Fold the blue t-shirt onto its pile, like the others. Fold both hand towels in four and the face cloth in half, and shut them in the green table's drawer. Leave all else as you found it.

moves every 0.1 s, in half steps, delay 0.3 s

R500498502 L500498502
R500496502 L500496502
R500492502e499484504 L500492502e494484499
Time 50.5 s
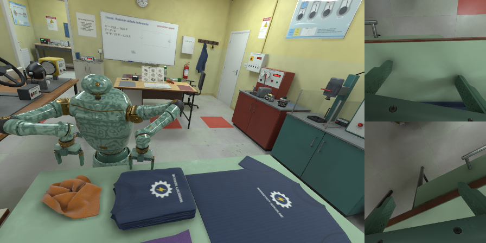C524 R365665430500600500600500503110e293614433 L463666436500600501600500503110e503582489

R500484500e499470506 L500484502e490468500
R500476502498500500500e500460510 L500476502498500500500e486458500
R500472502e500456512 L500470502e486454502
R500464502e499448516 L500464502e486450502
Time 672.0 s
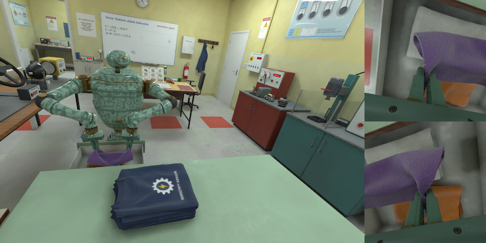C524 R386662460516598494405514473006e308595477 L432662473489598486405486473007e491588526

R501532492496502499500 L503532492494500499500
R502530488494502497500 L504530490
R504528489 L504528487496498499500
R505524481496500499500 L503524480
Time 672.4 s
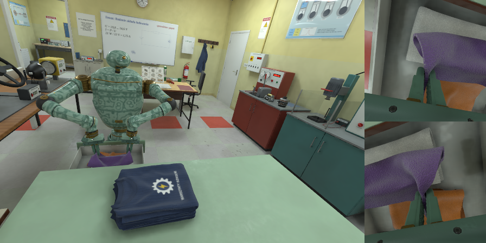C524 R387669459516598491405514473006e309599478 L432668472491598484405486473007e490592526

R507522473 L506522475496500499500
R509520471 L509520471
R506520475498502500500 L508522475
R505524485 L505524485
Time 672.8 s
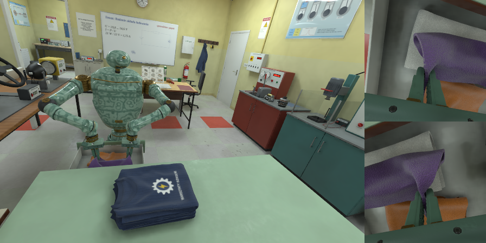C524 R387675456517598489405514473006e311602479 L433674469491598481405486473007e489596525

R501530492 L501528494498500498500
R500532498 L500532498
R500532502 L500534502500500500500
R498530512502500500500 L498532512504500503500
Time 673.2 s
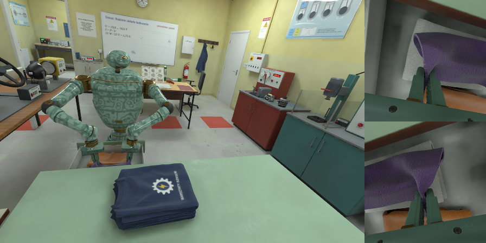C524 R389680451517598488405514473006e314605479 L435679464491598480405486473007e486599524

R495528517506500501500 L495528519506502503500
R492530521508500499500 L494528521506502503500
R495530517508500499500 L495528517507502505500
R496524511509500497500 L496524511505502505500
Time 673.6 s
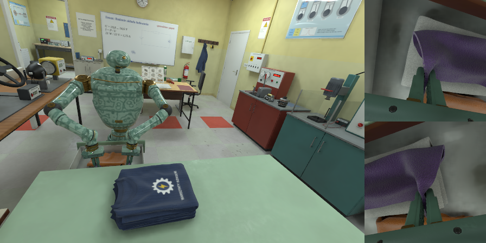C524 R389687451517598488405514473006e316609480 L435687464491598481405486473007e484604524

R499518506507500497500 L499518506503502507500
L500510502501500504500
R500502502
hold
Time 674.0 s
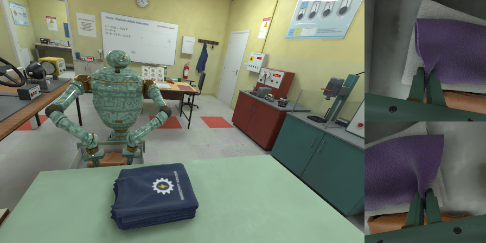C524 R388693455518598495405516473006e316612482 L434693468487598486405484473007e483607525

hold
hold
R500496502502500500500 L500496502
R500494502 L500492502
R498490502 L499490504
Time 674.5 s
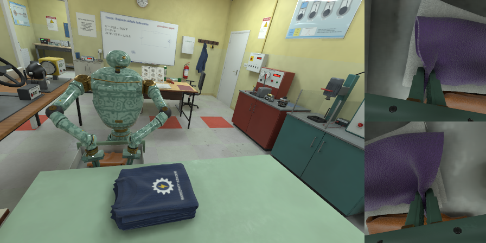C524 R388694455519598496405517473006e316613482 L434694468486598486405482473007e483609526

R497486504 L499488504
R497484504 L501486504
R498486502 L501486504
R500486502 L501486504
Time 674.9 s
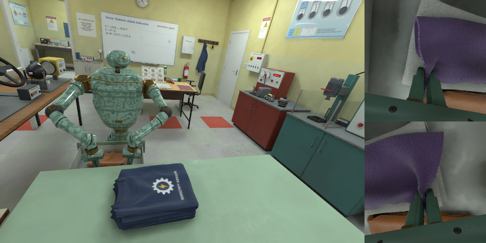C524 R388693455519598497405517473006e315613482 L434692468486598486405482473007e484608526

R499486504 L499484504
R497488504 L500486502
R497490504 L500492502e501488496
L500496502
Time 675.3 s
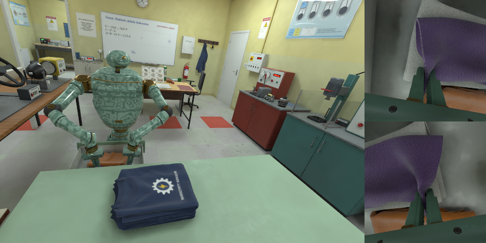C524 R387690456519598496405517473006e314611481 L434690469486598486405482473007e485606526

hold
hold
hold
R500502500 L500502500
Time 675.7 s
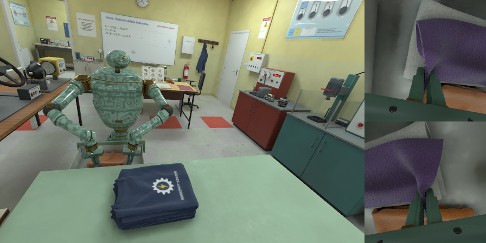C524 R387689456519598496405517473006e313610481 L434688469486598486405482473007e486604526

R500504498 L500504500
R500508498 L500508498
R500510498 L501510496
R500512498 L500512498
R501512496 L502512498
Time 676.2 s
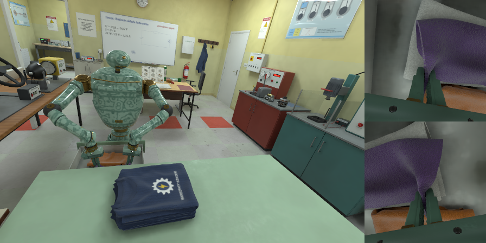C524 R387690456519598497405517473006e314610481 L434689469486598486405482473007e485604526

R503512496 L502512498
R503510496 L501510496
R501508496 L501508496
R500506498 L500506498
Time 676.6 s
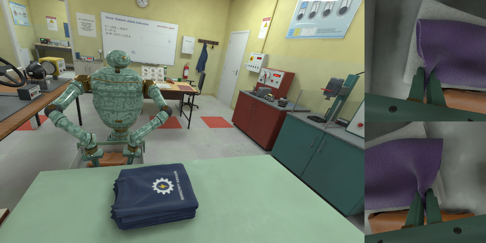C524 R387692455519598497405517473006e315612482 L434692468486598487405482473007e484606525

hold
L500502502
hold
hold
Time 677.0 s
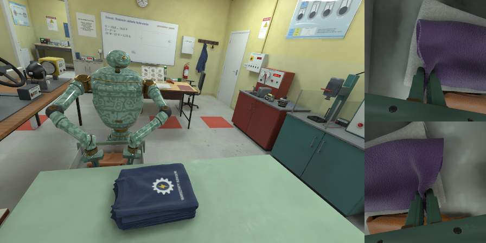C524 R388694454519598497405517473006e316613482 L434693468486598486405482473007e483607525

hold
hold
R498500500
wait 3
R496500501 L502498500
R494500499500500500505 L504498501502500498504
R494498499 L506498503
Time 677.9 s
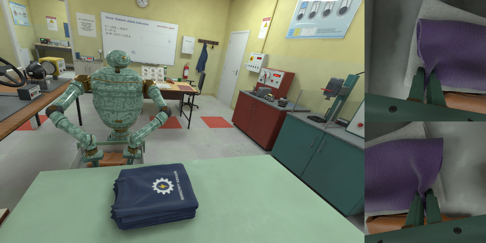C524 R387694454519598497405517473006e316613482 L434694468486598486405482473007e483607525

R494498499500500502505 L506500503500500498507
L506500501
R496498499498500502506 L506498501500500498506
R494498499 L506498503
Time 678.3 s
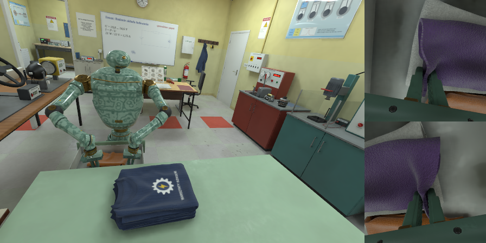C524 R386694454519598497405517473016e315613482 L435694468486598488405483473016e483607525

R494498499500500502505 L504498503500500498505
R494498501 L504498503
R496498499500500502506 L504498501500500498506
R494500499 L506498501
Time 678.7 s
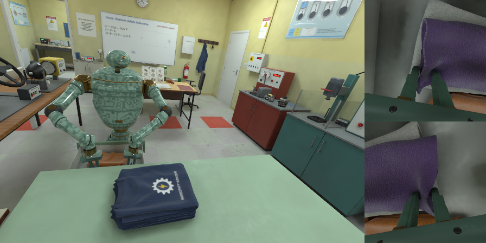C524 R385694454517598496405516473027e315612482 L436694468488598488405485473027e484607525

R496500499 L506498503
hold
R500498502
hold
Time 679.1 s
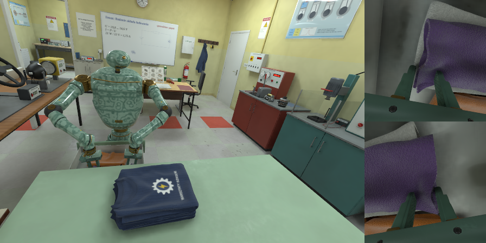C524 R384694453516599496405514473033e314612482 L437693469489599488405486473033e484606525

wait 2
R490496498499500504500 L508496503501500496500
R483494495497500508500 L515494505501500492500
R481488495497500508500 L519488505501500492500
R482480497499500508500 L517480505501500492500
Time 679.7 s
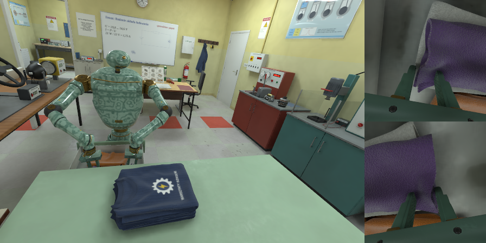C524 R384694454516599496405514473033e314612482 L438693469489599488405486473033e484606526

R488470498499500506500 L511470504503500494500
R492460499499500506500 L506462503503500496500
R494456499 L506456503501500496500
R496456499499500504500 L504454503501500496500
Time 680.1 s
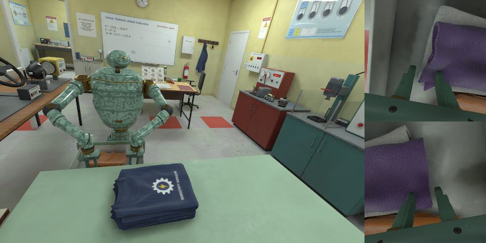C524 R380692453511599494404509473033e313609481 L441691470494599489404491473033e486604525

R498458500497500504500 L502456500501500496500
R500458498 L500460498501500496500
R500458498498500502500 L500460498499500496500
R500460498498500502500 L501460496
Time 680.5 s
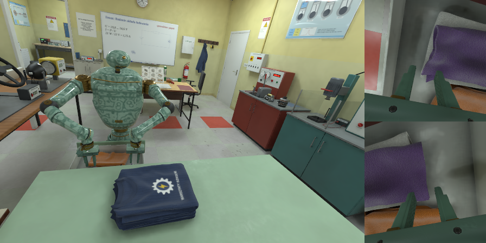C524 R379683452508599493404506473033e311604479 L443682470497599490404494473033e488598525

R503460496498500502500 L501460496498500498500
R505460495498500502500 L499460494498500498500
R505460495495500503500 L499460494499500496500
R505460495 L499460492499500496500
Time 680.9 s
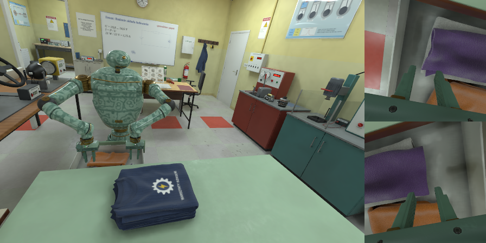C524 R379675451507599491404504473033e310599478 L443674470499599489404496473033e489592525

R507460495498500502500 L498460489
R507462493498500502500 L496462489498500498500
R507470495498500502500 L497468491
R505476497498500502500 L499476496498500498500
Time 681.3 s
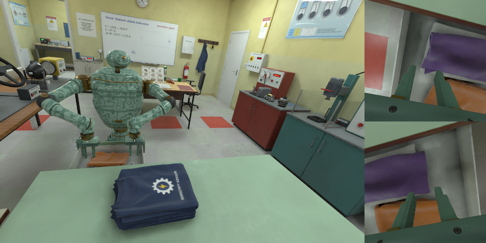C524 R380666450505599489404502473033e311594477 L443666468502599488404499473033e489587524

R502486498 L498486498
hold
hold
hold
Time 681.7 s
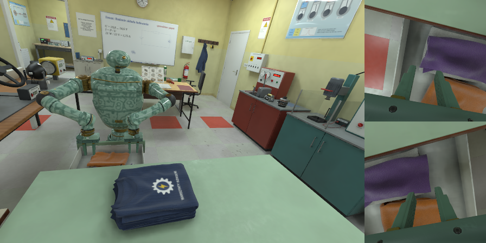C524 R382660449504599487404500473033e312590476 L442659466503599487404500473033e488583523

R501512504500500500496 L497512506
R502524511500500500490 L494524511500500502500
R502540514502500500500 L491540517502500502500
R503550519502500500493 L488550520501500504503
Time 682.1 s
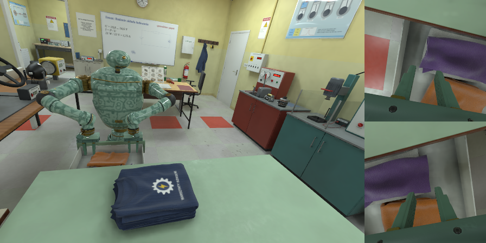C524 R382659449504599487404500473033e312590476 L442659466504599487404500472033e488583523

R505556521502500500500 L486556524501500504500
R505558521502500500493 L486556524501500504500
R505556521502500500500 L486554524501500504500
R503556521502500500500 L486556522501500504500
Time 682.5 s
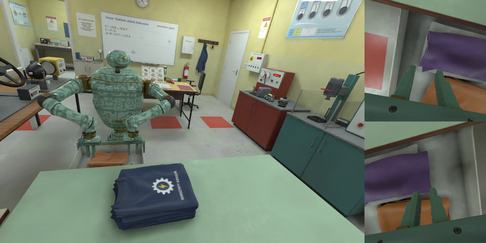C524 R382667451503599488404500473016e313594476 L440667469502599488404498473036e488588523

R503556521502500500500 L486556524501502504500
R503554521504500501491 L486554524501500504503
R503544517 L489544518501500504500
R502532511 L491530515
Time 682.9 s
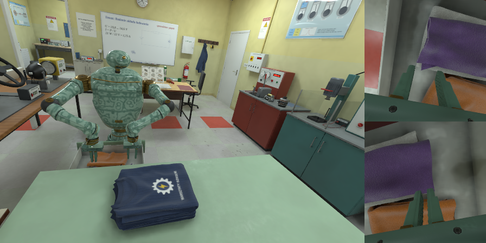C524 R383679456503599490404500473009e315602478 L437679474499599489404496473036e488596524

R503516507 L497516508500500502500
hold
hold
hold
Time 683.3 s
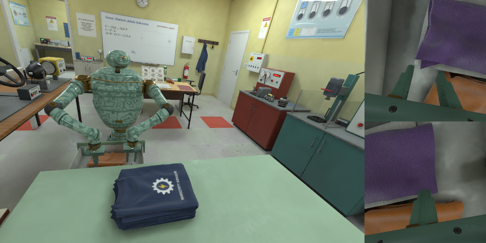C524 R384689459502600492404500473000e318607480 L435688477496599490404494473039e486602526

hold
L500498502
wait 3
L500500500500494502500
L500500500497484504500
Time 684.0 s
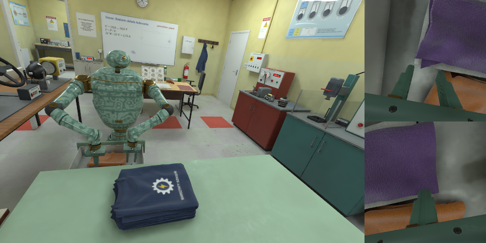C524 R384690459503600491404500473000e318608480 L435689478496599490404493473039e487603526

L500500502497474504500
L498500502497468506497e505504505
L498500502497466508500
L498500502497466508500
L500500502497466506500
